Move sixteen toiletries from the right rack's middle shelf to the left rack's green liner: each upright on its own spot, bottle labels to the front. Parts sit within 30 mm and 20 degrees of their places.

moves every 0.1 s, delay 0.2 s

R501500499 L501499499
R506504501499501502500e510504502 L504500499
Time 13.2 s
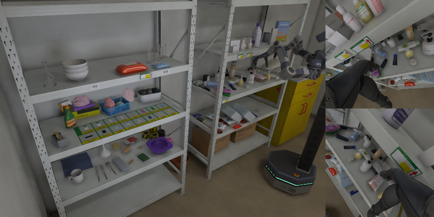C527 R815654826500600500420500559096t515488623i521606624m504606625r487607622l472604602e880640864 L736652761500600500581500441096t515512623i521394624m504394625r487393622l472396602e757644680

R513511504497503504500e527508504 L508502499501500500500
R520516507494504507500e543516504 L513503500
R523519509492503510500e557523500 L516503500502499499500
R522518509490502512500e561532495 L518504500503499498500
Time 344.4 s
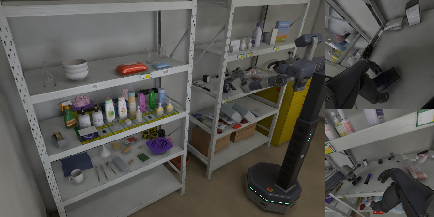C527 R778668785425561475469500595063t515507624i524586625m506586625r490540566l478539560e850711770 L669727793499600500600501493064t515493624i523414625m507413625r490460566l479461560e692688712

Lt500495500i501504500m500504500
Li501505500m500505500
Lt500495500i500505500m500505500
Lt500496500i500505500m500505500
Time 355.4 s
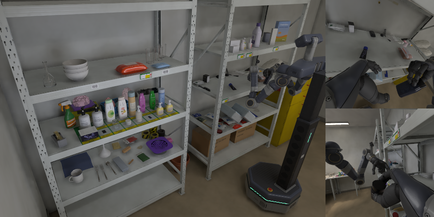C527 R767686771471554421411454502022t515528624i523565625m506566625r490543556l478541551e838718762 L729685757575560528552473419068t516495624i524412626m506412626r490459565l479461560e700714680

R521509508497514498500 L455506478502485508500e509507478
R521508507494512502500 L457506476502484508500e515509480
R520507506495510502500 L463506472502484508500
R518506505497507501500 L470505467503484508500
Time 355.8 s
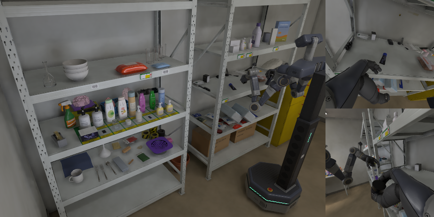C527 R775689775459556428410462521022t515528624i523565625m506566625r490543556l478541551e842722754 L707688749559567546572483433068t516495624i524412626m506412626r490459565l479461560e704718670

R511503502499504500500 L475505465503485507500
R504500500 L479504465502487506500
L483503470502491505500
L487503477501494503500
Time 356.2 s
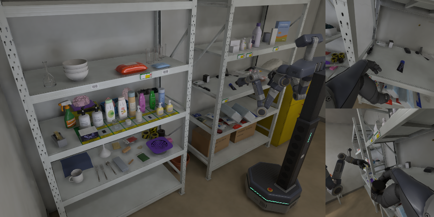C527 R781692777449551430414461534022t515528624i523565625m506566625r490543556l478541551e842724746 L691691736537570561588495452068t516495624i524412626m506412626r490459565l479461560e717723663

L493502487500497501500
hold
hold
hold
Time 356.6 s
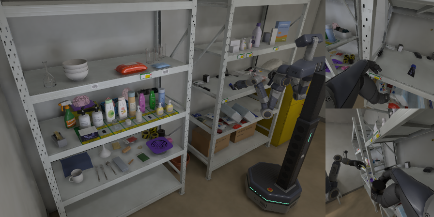C527 R781692777450551430414462534022t515528624i523565625m506566625r490543556l478541551e842724747 L685692726527570565592500461068t516495624i524412626m506412626r490459565l479461560e725726662

hold
hold
R501499500
hold
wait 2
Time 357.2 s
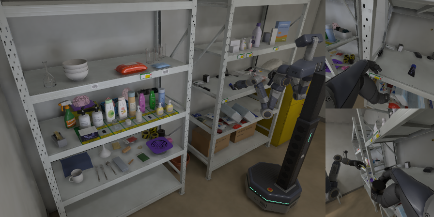C527 R781692777450551430414462534022t515528624i523565625m506566625r490543556l478541551e842724747 L685692726528571565592500461068t516495624i524412626m506412626r490459565l479461560e724726662

L501499499 B502498500
B508491501
B517482501
B525473501
R504502507 B532465501
